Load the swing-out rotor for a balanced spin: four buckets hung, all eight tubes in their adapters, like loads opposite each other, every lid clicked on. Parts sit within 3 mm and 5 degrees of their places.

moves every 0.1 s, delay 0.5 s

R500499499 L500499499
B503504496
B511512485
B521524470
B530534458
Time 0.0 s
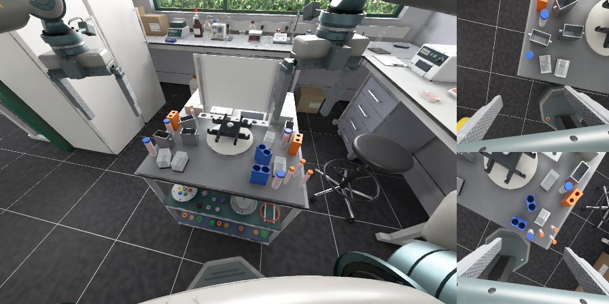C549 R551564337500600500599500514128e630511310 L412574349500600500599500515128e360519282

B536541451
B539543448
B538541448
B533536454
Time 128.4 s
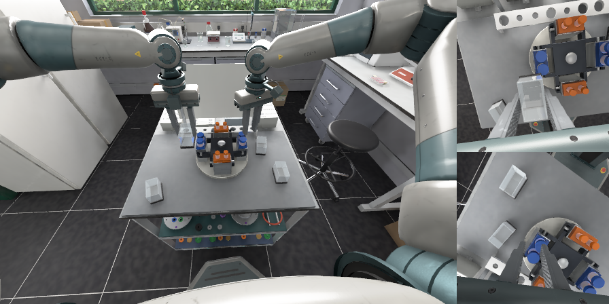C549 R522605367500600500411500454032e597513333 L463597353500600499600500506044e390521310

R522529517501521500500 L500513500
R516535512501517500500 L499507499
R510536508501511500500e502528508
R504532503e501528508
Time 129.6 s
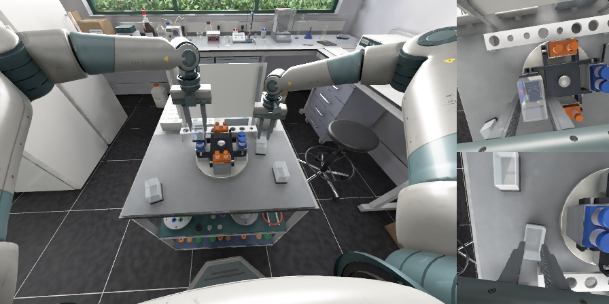C549 R543630383500600500401500511032e606530334 L471604368500600500600500506044e402526318

hold
hold
R498498499 L498499498
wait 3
R499499498
hold
hold
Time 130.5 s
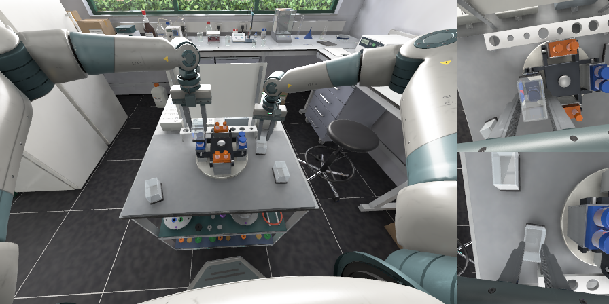C549 R543631383500600500401500511032e606531335 L471604368500600500600500506044e402526318

R500499499500500500532
hold
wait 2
R499502498 L500503499500500501500
R499508498 L500510499499501502500
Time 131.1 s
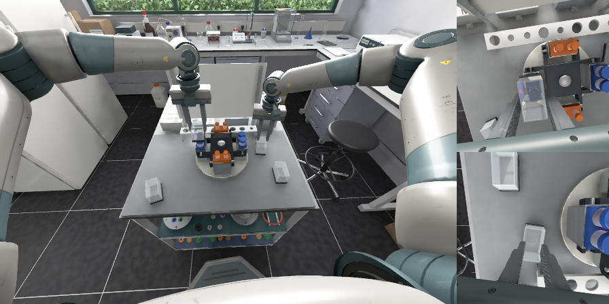C549 R543631383500600500401500511032e605531335 L470604368500600500600500506044e401526318

R499516498 L501518500498501504500
R499523499 L502525501497500505500
R499524499 L502525500497500505500
R499521499 L500520498
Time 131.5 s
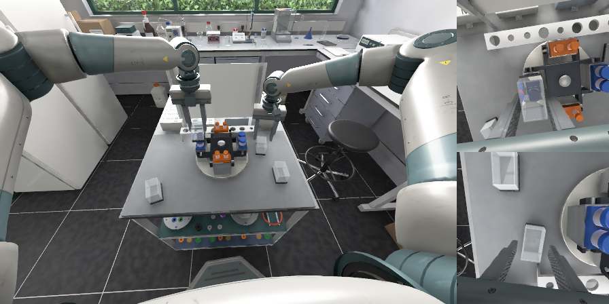C549 R543631383500600500401500511064e606531335 L470604368500600500600500506044e401526318

R500513499 L499512497
L498506497
L499504498
L501503501
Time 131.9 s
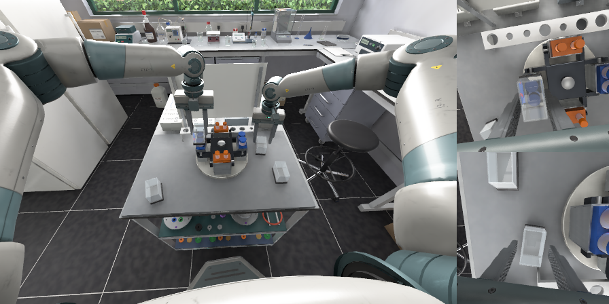C549 R543635383500600500401500511064e605534336 L471609368496600498600504505044e405529320

L502502502
L501502502
L499501499
L496500495
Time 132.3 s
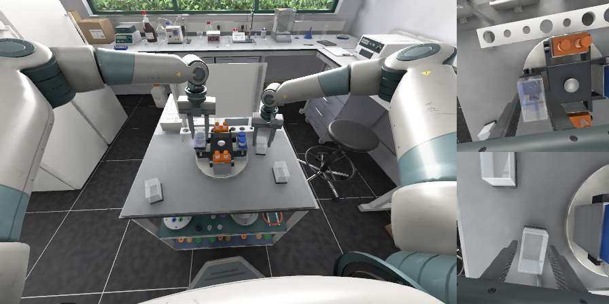C549 R543641383500600500401500511064e604537337 L471615368494600496600507505044e407532321

L495500494
R499499499 L495500494501500498500
L497501496502500497500
L498503497502500495500
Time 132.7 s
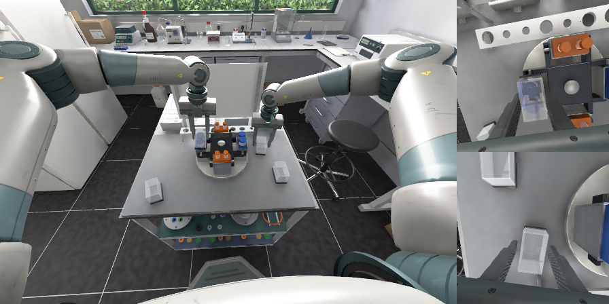C549 R543642383500600500401500511064e604537337 L471616368493600495600507505044e408533322

L499504498502500495500
L499504499
hold
hold
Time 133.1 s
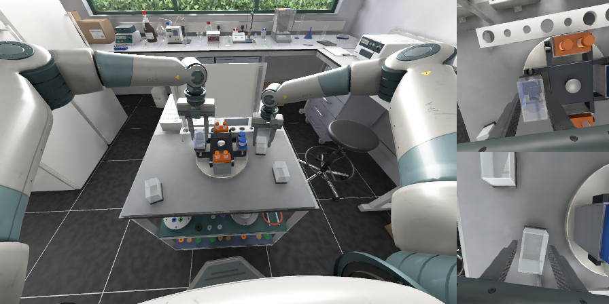C549 R542642383500600500401500511064e604537337 L470616367495600497600505505044e405533321

hold
L500505499500500500500
L500508499
L499511499
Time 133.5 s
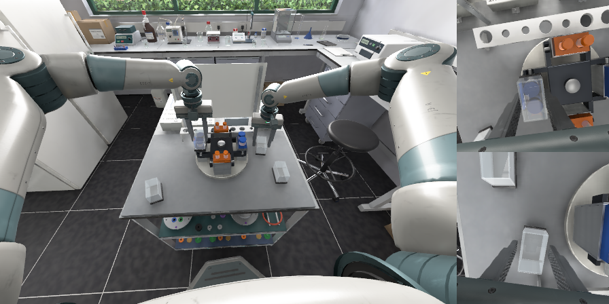C549 R542642383500600500401500511064e604537337 L470618368500600500600500505044e401534320

L499513499
L499514499
L499512498
L499507498
L499502498
